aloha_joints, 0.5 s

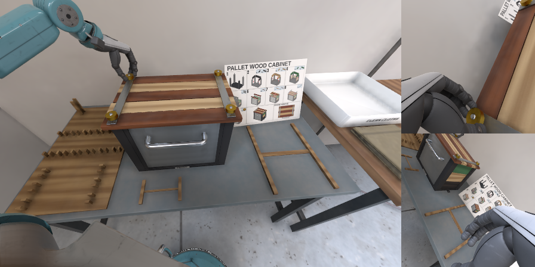R joints 117 94 -79 103 117 -86 -35, 398 -438 344, 0 -1 -100, 65 76 -1, 39, tips 15 20 124, 24 74 125, 6 74 126. L joints 97 74 -70 90 81 -70 12, 567 455 296, 0 1 -100, -100 7 0, 25, tips 19 -26 125, 24 -68 127, 5 -64 125. Torso joints 238. Base. Head 20 49. Camera 171 27 561, 62 23 -75, 35 -94 0
[1.697, 1.283, -1.217, 1.571, 1.410, -1.230, 0.211, 0.26, 0.019, -0.026, 0.125, 0.024, -0.068, 0.127, 0.005, -0.064, 0.125, 2.037, 1.641, -1.383, 1.805, 2.048, -1.509, -0.604, 0.40, 0.015, 0.020, 0.124, 0.024, 0.074, 0.125, 0.006, 0.074, 0.126, 0.238, 0.000, 0.000, 0.000, 0.353, 0.850]

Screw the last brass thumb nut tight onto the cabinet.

[1.698, 1.283, -1.215, 1.571, 1.413, -1.233, 0.209, 0.40, 0.016, -0.019, 0.124, 0.023, -0.073, 0.126, 0.006, -0.074, 0.124, 2.037, 1.641, -1.383, 1.804, 2.048, -1.509, -0.605, 0.40, 0.015, 0.020, 0.124, 0.024, 0.074, 0.125, 0.006, 0.074, 0.125, 0.238, 0.000, 0.000, 0.000, 0.351, 0.851]
